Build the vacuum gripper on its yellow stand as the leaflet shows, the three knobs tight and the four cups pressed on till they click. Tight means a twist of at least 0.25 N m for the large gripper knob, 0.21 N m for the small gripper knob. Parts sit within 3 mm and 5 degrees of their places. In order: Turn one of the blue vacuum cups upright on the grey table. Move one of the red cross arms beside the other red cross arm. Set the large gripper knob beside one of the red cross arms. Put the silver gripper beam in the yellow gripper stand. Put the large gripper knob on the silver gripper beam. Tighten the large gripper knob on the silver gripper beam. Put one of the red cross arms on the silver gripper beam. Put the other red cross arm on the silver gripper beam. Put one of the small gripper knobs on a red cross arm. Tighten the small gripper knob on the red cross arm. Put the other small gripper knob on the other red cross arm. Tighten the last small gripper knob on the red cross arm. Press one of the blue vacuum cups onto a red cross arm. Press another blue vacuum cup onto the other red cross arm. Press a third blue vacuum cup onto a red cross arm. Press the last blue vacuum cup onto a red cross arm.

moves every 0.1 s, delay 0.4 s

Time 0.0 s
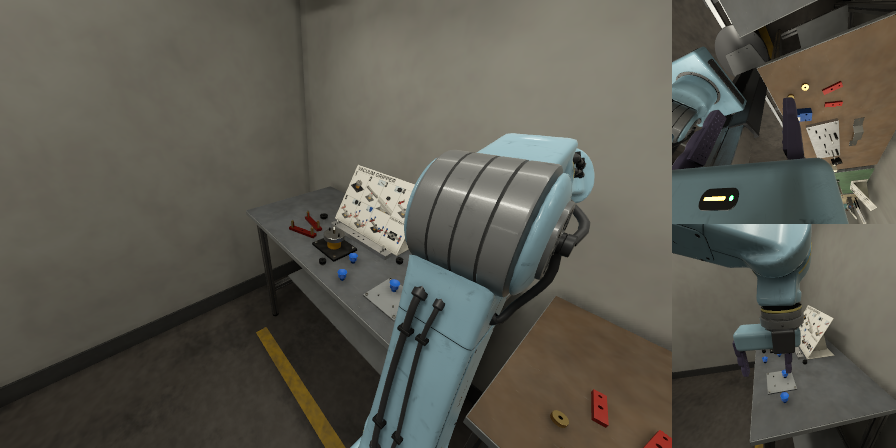C530 R585590351501600504587497550072e526528294

hold
B502500496
B509500487
B518500474
B527500461
B536501449
B542504440
B547506432
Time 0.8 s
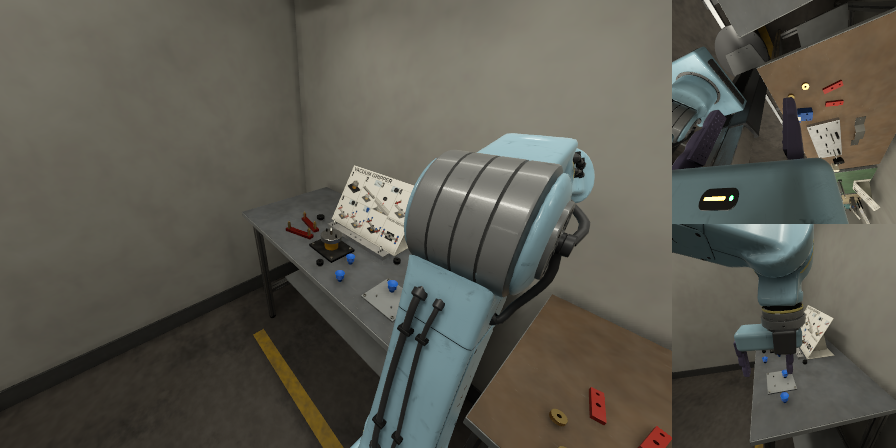C530 R585590351500600504587497550072e526528294

B550507429
B552511425
B549515427
B547516428
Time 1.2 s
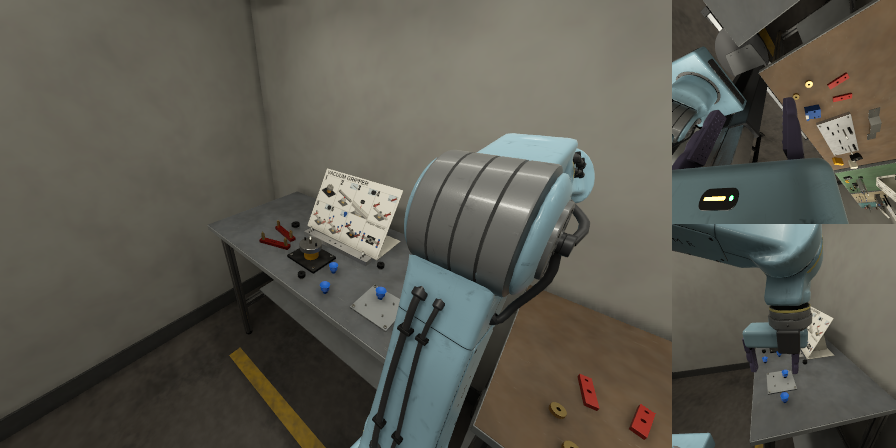C530 R585590351500600504586497550072e527528293

B543517434
B536517443
B530516451
B522513463
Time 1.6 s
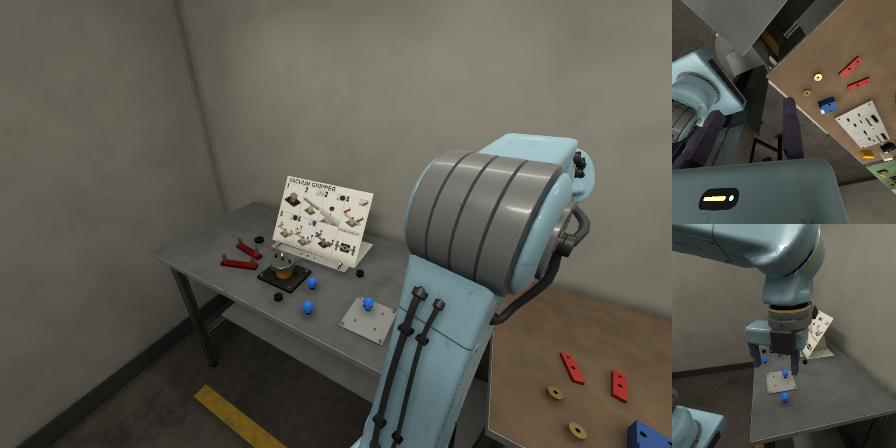C530 R585590351500600504587497550072e527528294

B514509475
B506505487
hold
hold
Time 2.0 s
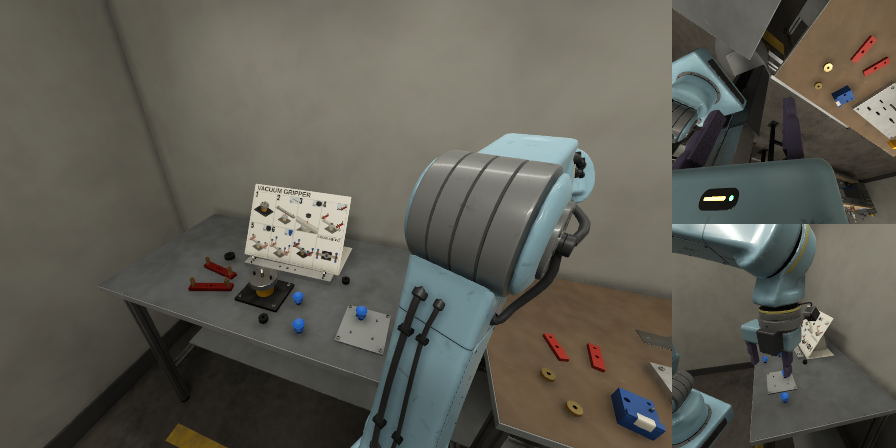C530 R586590351500600504587497550072e527528294

hold
hold
hold
R493503504500499501483
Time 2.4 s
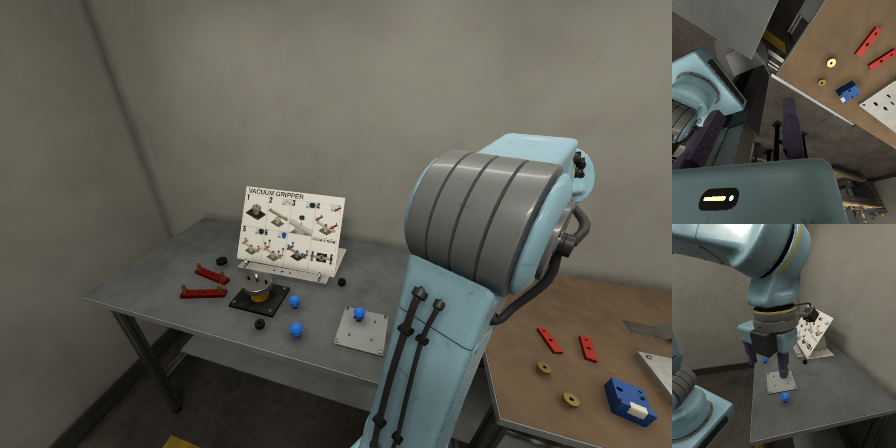C530 R585590351501600504587497550072e526528295

R483506508501497502500
R470511514501495504500
R460515518501493505500
R451519523502491506500
R448520524503490507500
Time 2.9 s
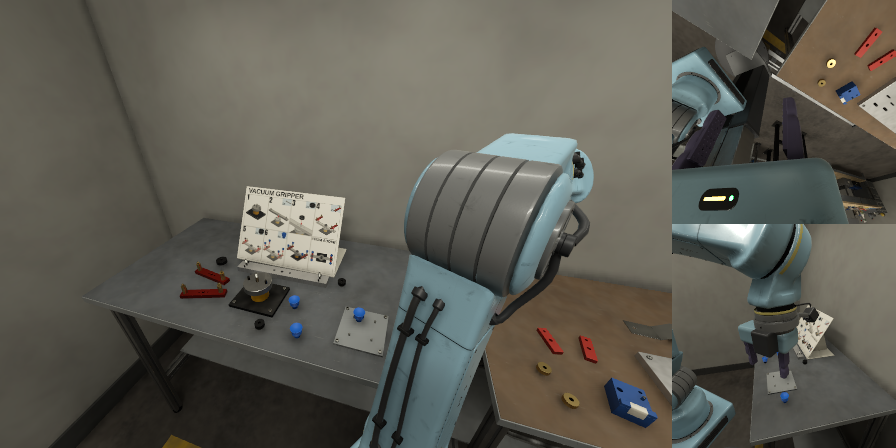C530 R584590351500600504586498551072e525528295

R448521524503490507500
R446523525503491507500
R447523524503491507500
R446524525504490507500
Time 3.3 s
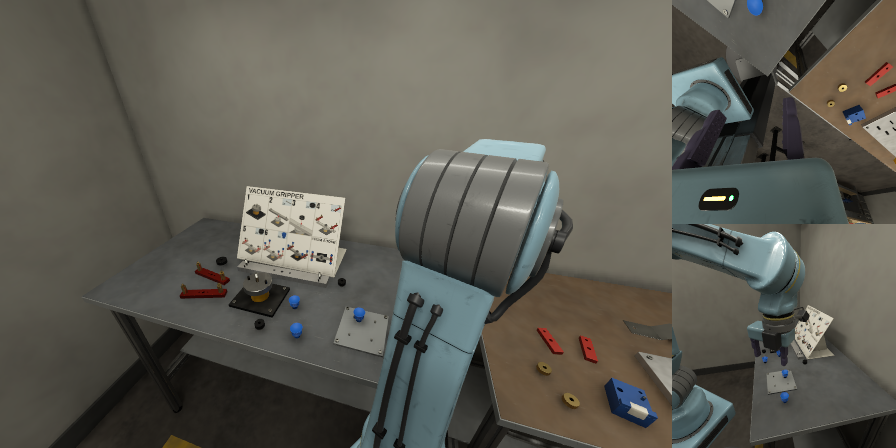C530 R568597359492600506581502559068e523528294

R447525525504490507500
R447526525505491507500
R448527525505491507500
R448527524505491507500
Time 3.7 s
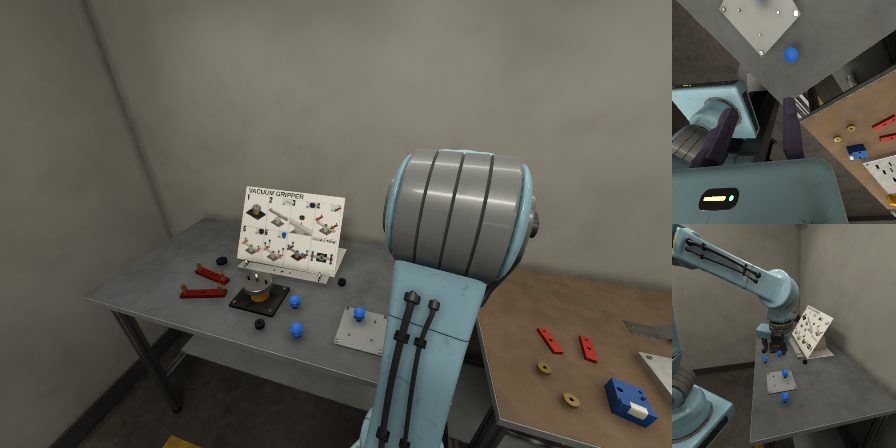C530 R544607370481598508571507570055e521528298

R448528525505490507500
R448528524506490507500
R450528524506491507500e497513531
R449529524506491507500e497516534
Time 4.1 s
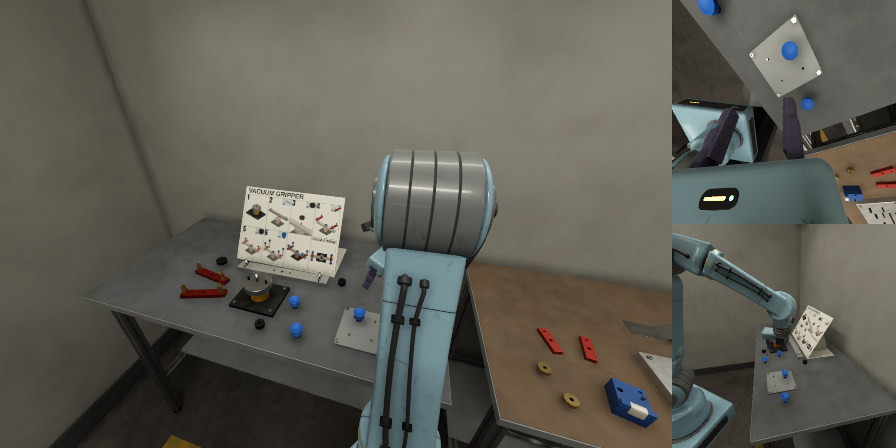C530 R521618381470595511559509580055e518530307

R450530525506492507500e496518536
R451530523507492506500
R455529522507492506500
R461525520506493505500
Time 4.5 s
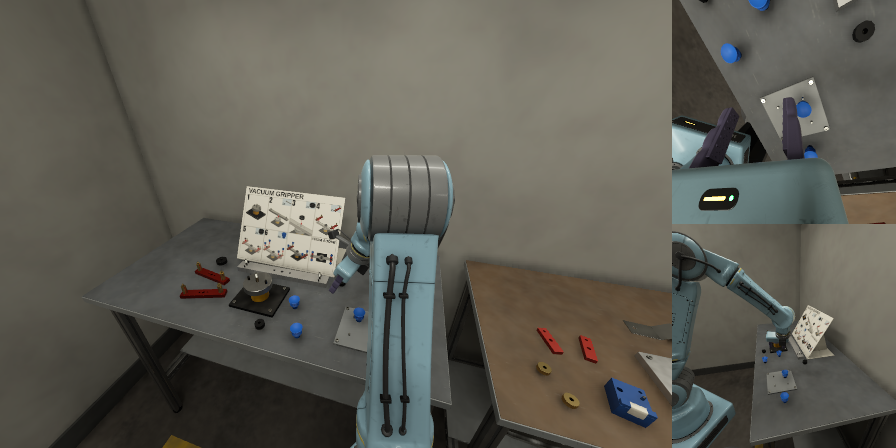C530 R498630392459590513546508588055e516535320

R471519515505495504500
R481511509503497503500
R491505505
hold
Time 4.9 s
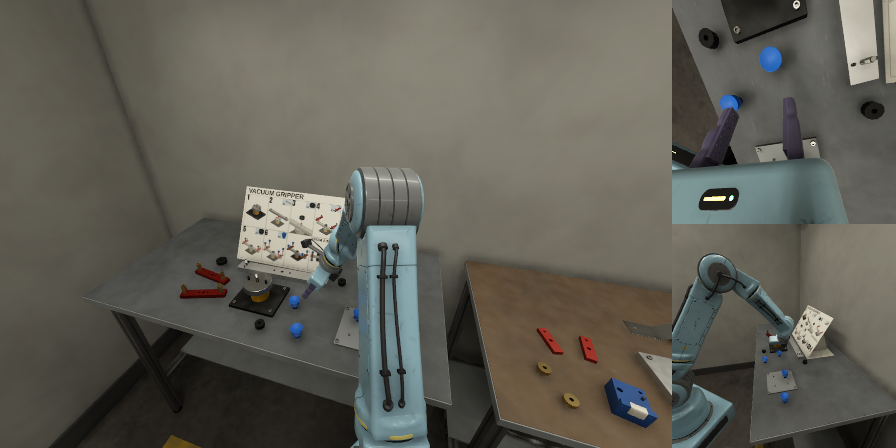C530 R477643402449585515534503594055e513544336

hold
hold
hold
hold
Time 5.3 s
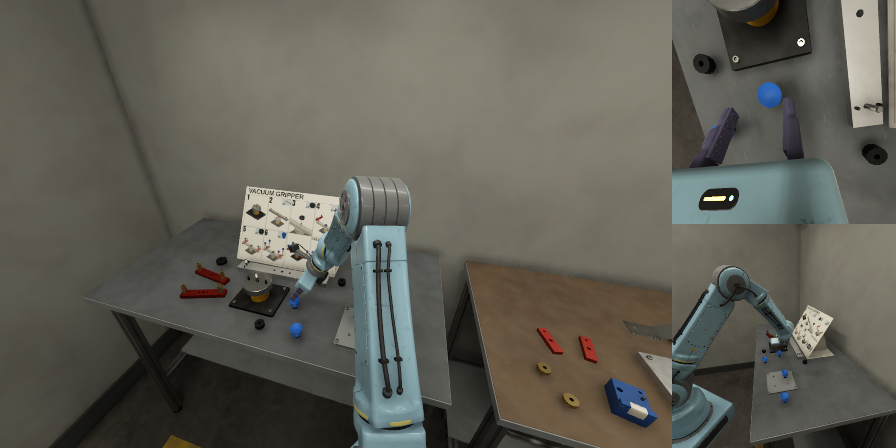C530 R468649406445582516529500596055e512550343

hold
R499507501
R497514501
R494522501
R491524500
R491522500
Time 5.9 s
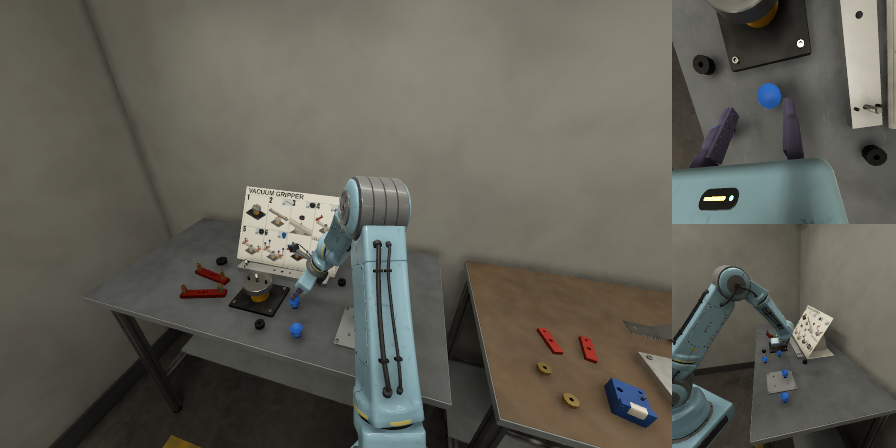C530 R468649406445582516529500596055e512550343

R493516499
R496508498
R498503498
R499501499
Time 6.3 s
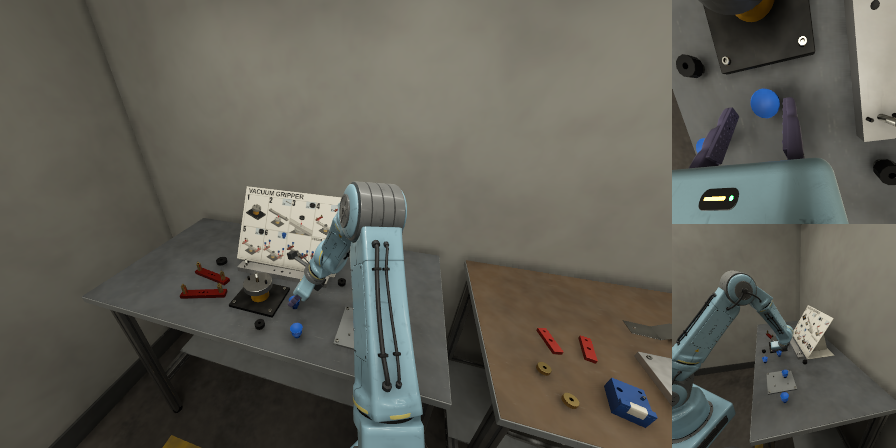C530 R465657407445582516529500596055e512555348

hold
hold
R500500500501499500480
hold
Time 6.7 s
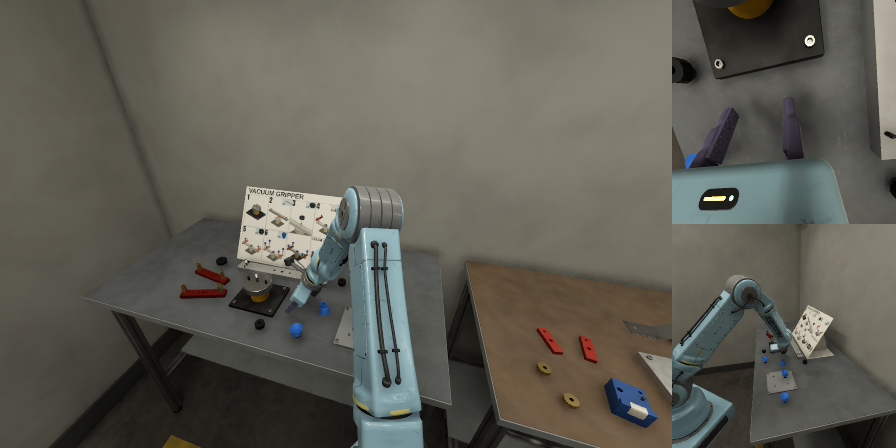C530 R463662406445582516529500596055e512557351

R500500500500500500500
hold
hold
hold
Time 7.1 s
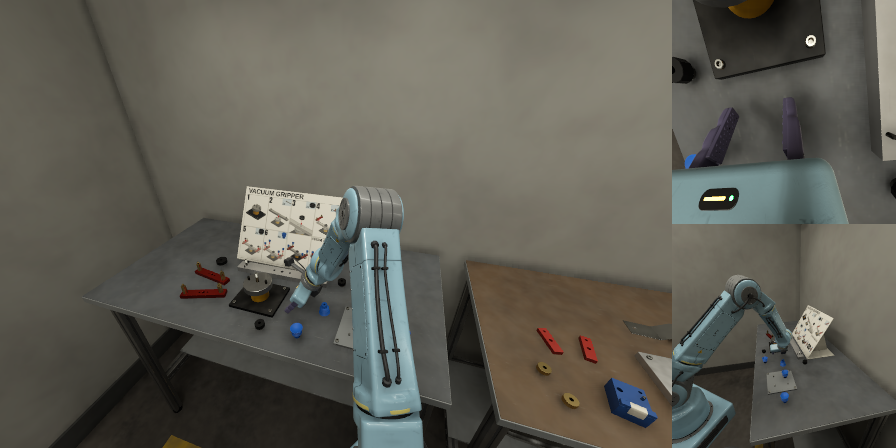C530 R463662406445582517529500596054e512557351

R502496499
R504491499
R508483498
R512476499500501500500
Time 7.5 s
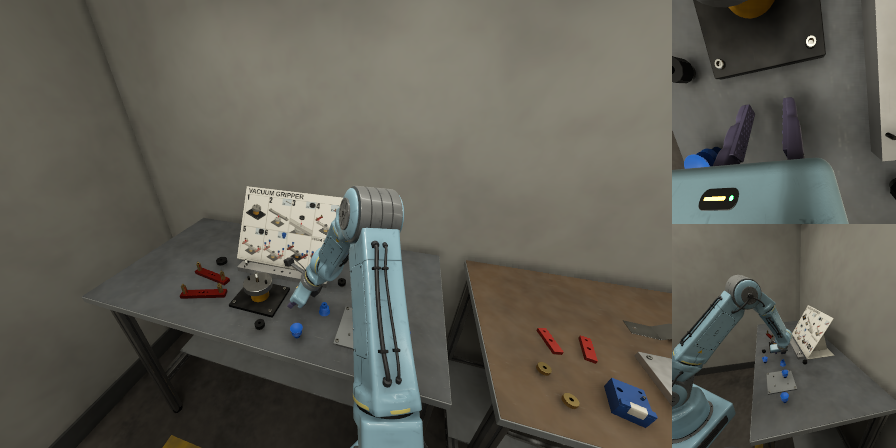C530 R463662406445582517529500596035e512557351

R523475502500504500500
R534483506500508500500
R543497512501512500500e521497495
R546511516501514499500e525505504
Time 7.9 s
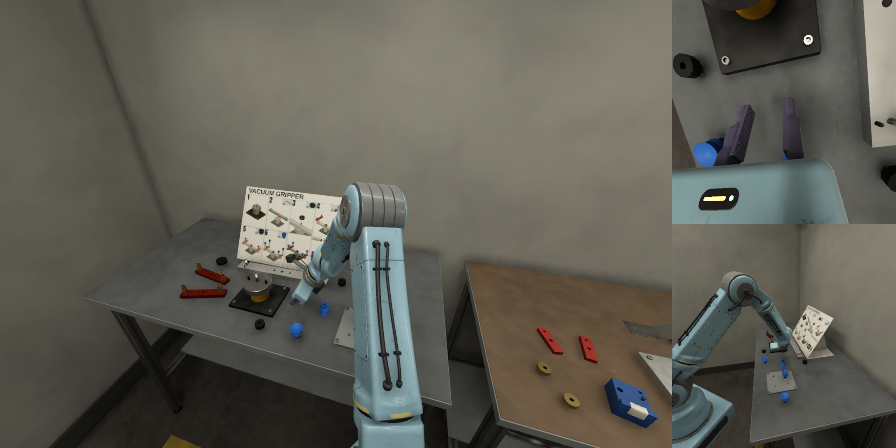C530 R465656405445582517529500596035e512555348

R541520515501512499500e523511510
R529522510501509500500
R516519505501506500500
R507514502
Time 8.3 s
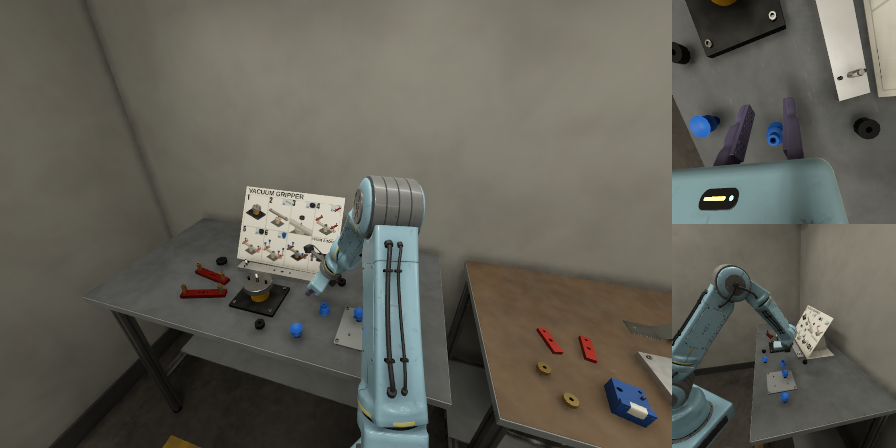C530 R481652409448582525542499591035e518550343

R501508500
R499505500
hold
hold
